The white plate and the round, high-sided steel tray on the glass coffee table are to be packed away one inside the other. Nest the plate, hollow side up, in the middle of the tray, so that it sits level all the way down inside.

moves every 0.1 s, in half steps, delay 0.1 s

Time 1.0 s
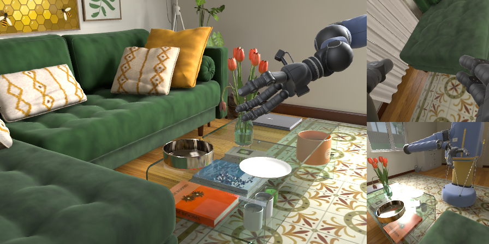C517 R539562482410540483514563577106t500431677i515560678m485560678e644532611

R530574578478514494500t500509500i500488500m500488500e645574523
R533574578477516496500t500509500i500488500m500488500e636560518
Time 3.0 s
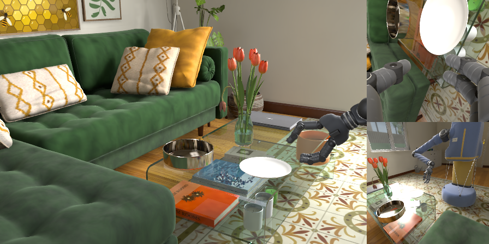C517 R599623559428561532559579482056t500460677i515538678m485538678e741551613

R521568554490532497500
R502558540494524499500e484520495
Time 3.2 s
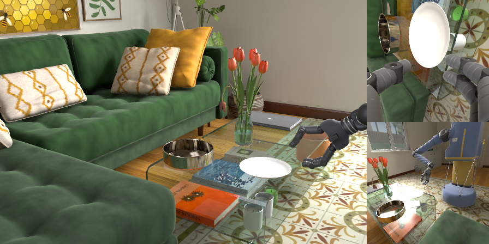C517 R603630566433564538557577471056t500460677i515538678m485538678e744551612

R493540524496516500500e480516498
hold
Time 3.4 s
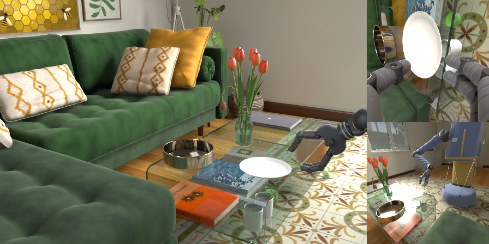C517 R603636570436565541555576465056t500460677i515538678m485538678e742553612

R498502499
R499500497
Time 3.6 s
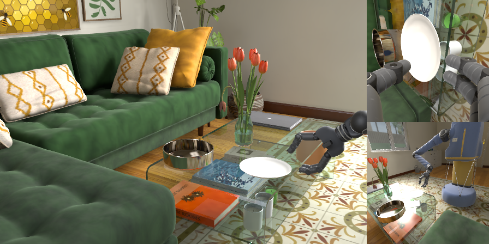C517 R602637570437565542554576464056t500460677i515538678m485538678e741554611

hold
hold
hold
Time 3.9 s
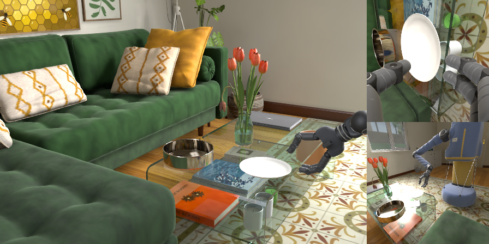C517 R602637570437565542554576464056t500460677i515538678m485538678e741555611

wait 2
R500502496
hold
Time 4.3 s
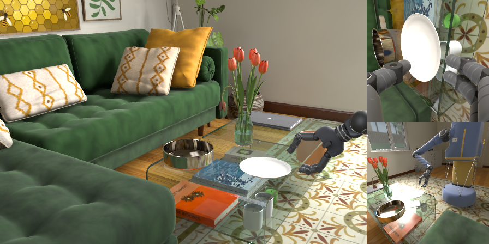C517 R602637570437565542554576464056t500460677i515538678m485538678e741555611

hold
R501504498
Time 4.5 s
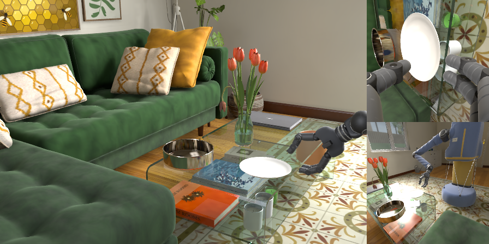C517 R602637570437565542554576464056t500460677i515538678m485538678e741555611

R498522496
R491546495
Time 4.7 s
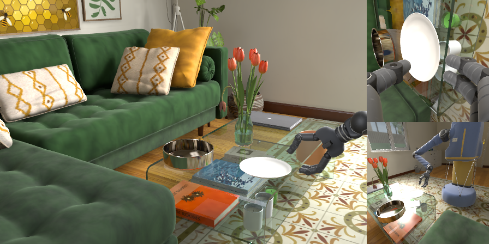C517 R602638570437565542554576464056t500460677i515538678m485538678e741555611

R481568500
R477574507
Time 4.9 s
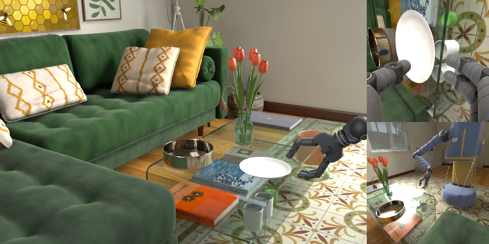C517 R601644569437565542554576464056t500460677i515538678m485538678e739558610

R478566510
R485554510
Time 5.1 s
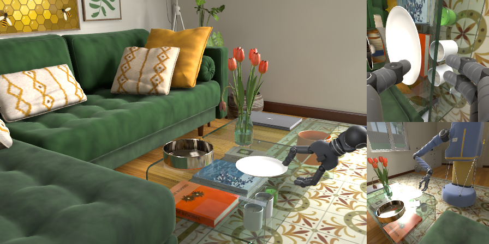C517 R598652571437565542554576464056t500460677i515538678m485538678e737562609

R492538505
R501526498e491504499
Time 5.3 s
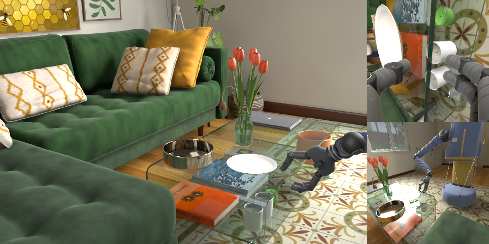C517 R597657572437565542554576464056t500460677i515538678m485538678e735564608

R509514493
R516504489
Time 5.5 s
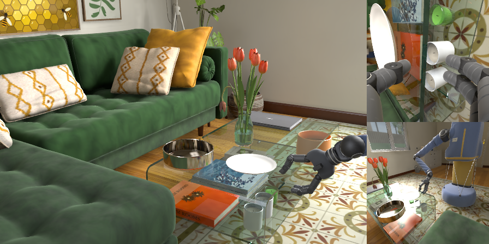C517 R597659572437565542554576464056t500460677i515538678m485538678e734565607

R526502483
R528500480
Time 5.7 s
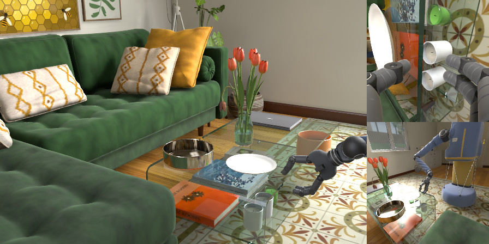C517 R599659570437565542554576464056t500460677i515538678m485538678e735565607

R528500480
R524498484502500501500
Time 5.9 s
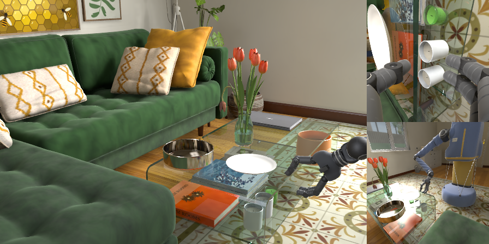C517 R602659568437565541554576464056t500460677i515538678m485538678e736566607

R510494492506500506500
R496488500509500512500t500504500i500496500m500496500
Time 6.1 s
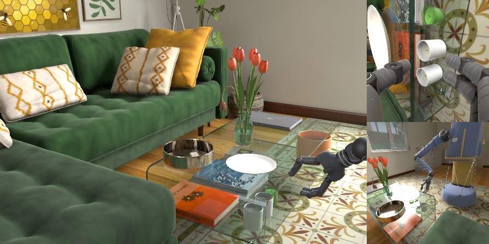C517 R604659567436565542554576464056t500460677i515538678m485538678e738566606

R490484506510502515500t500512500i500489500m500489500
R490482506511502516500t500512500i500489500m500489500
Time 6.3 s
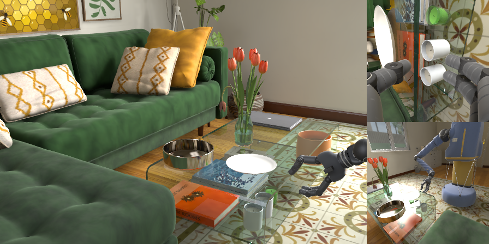C517 R603657567433560544550580467053t500461677i515537678m485537678e737568605

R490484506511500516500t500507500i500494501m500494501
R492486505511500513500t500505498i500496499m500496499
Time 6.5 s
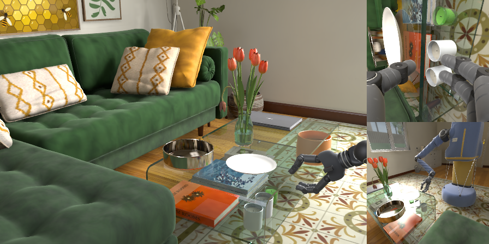C517 R602655568430555546546583469036t500470677i515529678m485529678e737571603

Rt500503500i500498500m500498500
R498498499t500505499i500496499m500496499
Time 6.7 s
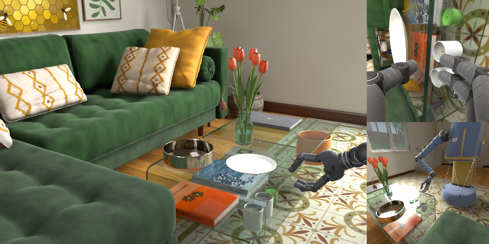C517 R601654569428551547542586472033t500472676i515528678m485528678e737573602

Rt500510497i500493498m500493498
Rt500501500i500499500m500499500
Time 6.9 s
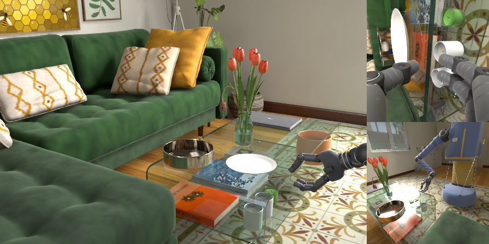C517 R601654569428550548542586472028t500475676i515526677m485526677e737573601

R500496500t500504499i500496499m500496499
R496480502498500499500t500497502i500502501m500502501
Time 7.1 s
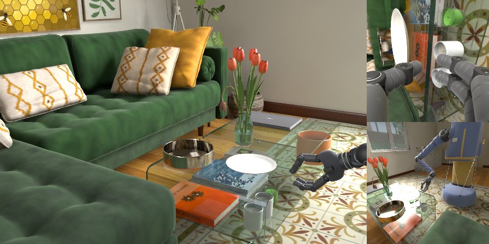C517 R601654569428550548542586472022t500478675i515523677m485523677e737574601

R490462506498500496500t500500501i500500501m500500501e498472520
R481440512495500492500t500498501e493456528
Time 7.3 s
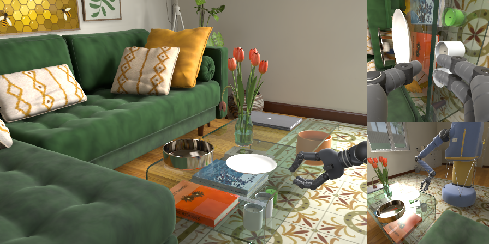C517 R601651569428551547542586471023t500478675i515523677m485523677e737573602

R474432517494500490500t500497501i500502501m500502501e496442537
R466446522493500489500t500495500i500502500m500502500e495436539
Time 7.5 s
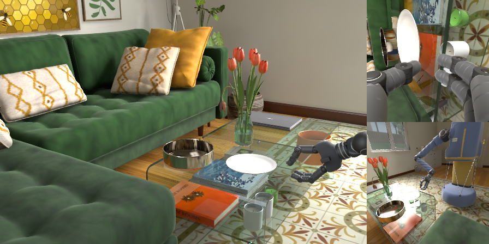C517 R598644571430554547545584470024t500477676i515524678m485524678e736569605

R461468526491500488500e491434539
R459480527491500488500t500497500e486428543
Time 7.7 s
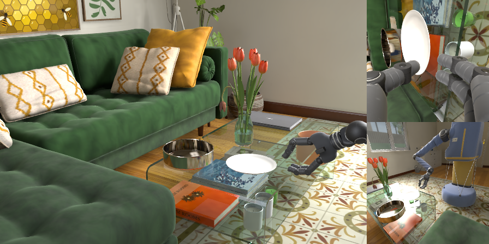C517 R595639573432558545548581468028t500474676i515525678m485525678e735563608

R461488526491498488500t500498500i500502500m500502500e480426542
R463494527493498489500e480436534
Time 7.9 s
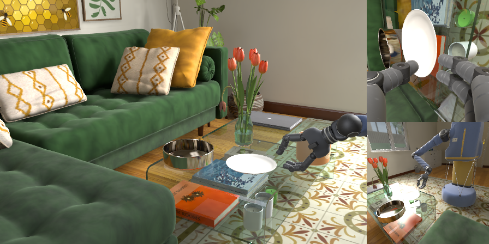C517 R590638576435562544551579465031t500472676i515526678m485526678e733557612

R463498527493498489500e481454524
R460502528491498488500t500499500i500501500m500501500e475470518
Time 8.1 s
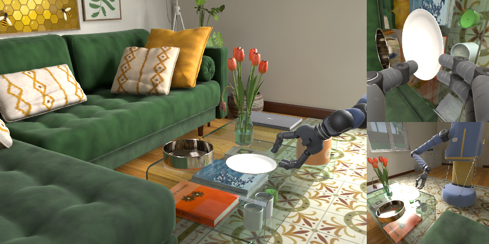C517 R586637579437565543554576464033t500472676i515527678m485527678e730551615

R458504531491500488500e464476518
R454502535491500488500t500499500i500501500m500501500e451482515
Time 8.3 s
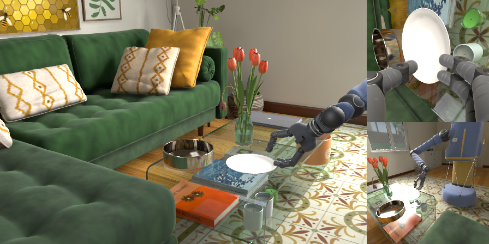C517 R582637582439568541557573462033t500471676i515527678m485527678e728549617

R447502538489500487500
R442504543489500487500
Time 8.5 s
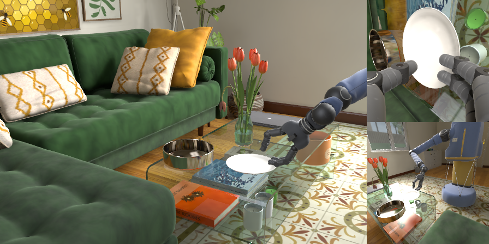C517 R577637586442571539559570461034t500471676i515528678m485528678e723547619

R453518533493500489500
R469534521
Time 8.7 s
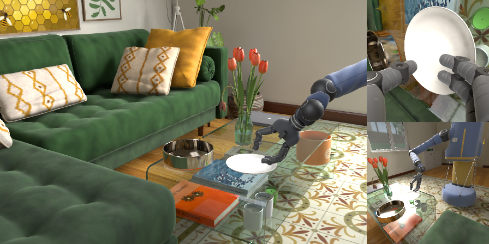C517 R571638591445575537562566458035t500470676i515528678m485528678e717547619

R487540506
R501534498
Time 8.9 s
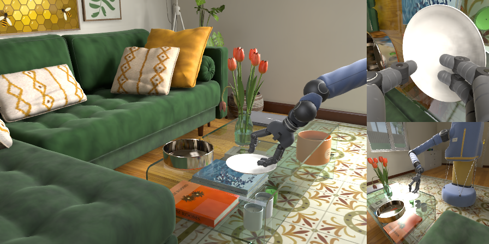C517 R568643592446576536563565457035t500470676i515528678m485528678e712550618

R510522492
R513512489
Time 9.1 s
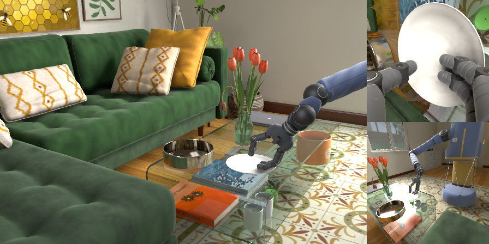C517 R569646592446576536564564457035t500470676i515528678m485528678e713550618

R517504487
R521504484m500503501
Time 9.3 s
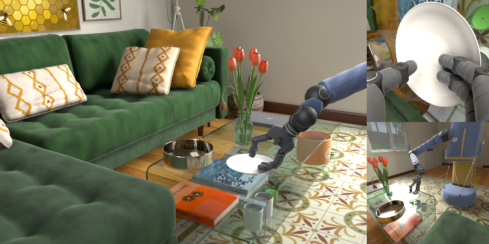C517 R570646591446576536563564457033t500470676i515526677m485526677e713551618

R525504482i500503501
R531504479i500504501m500504501
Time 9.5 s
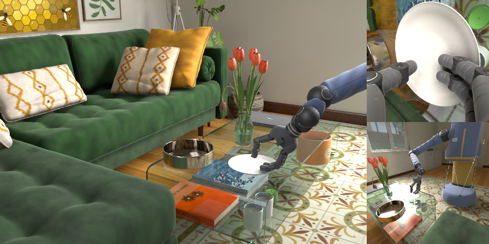C517 R572646589446577536563564457033t500470676i515526677m485526678e715551618

R539502474m500505501
R546502469m500505501
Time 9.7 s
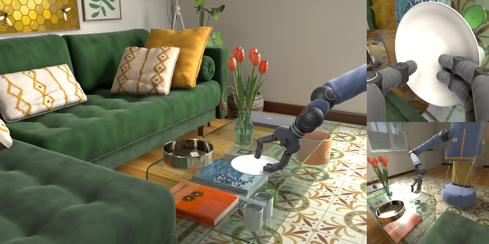C517 R575646587447577536564564457033t500470676i515526678m485526678e716550618

R548504466i500505501m500505501
R551504465m500505501
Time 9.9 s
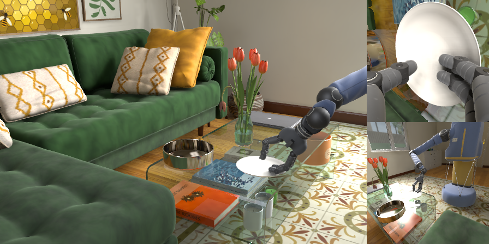C517 R580646584447577536564564457034t500470676i515527678m485527678e720550618

R548504466m500506501
R541504471e525488501
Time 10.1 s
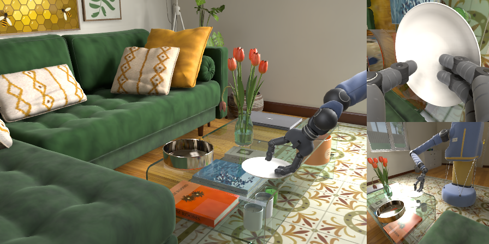C517 R586646580447577536564564457035t500470676i515528678m485528678e725549617

R531502479e520488502
R523502485
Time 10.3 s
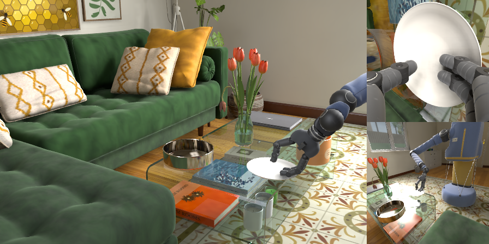C517 R589646578447577536564564457035t500470676i515528678m485528678e725549618

R515494490
R509478493502500504500i500502500m500503500
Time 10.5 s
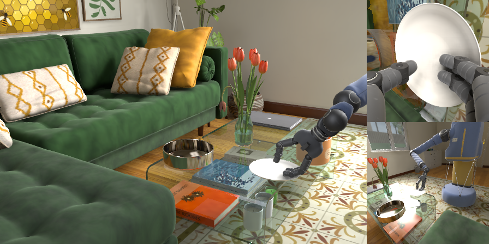C517 R591646577447577536564564457035t500470676i515528678m485528678e727548618

R519466483505500508500t500501500i500498500m500498500
R541464471507500509500t500505499i500494499m500493499
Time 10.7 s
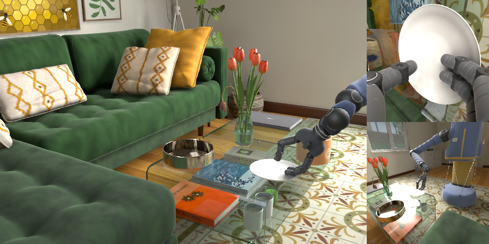C517 R592642576445575537562566458037t500470676i515530678m485531678e730547618

R556474461505500508500t500508498i500492498m500491498
R557488462504500505500t500501500i500498499m500498499
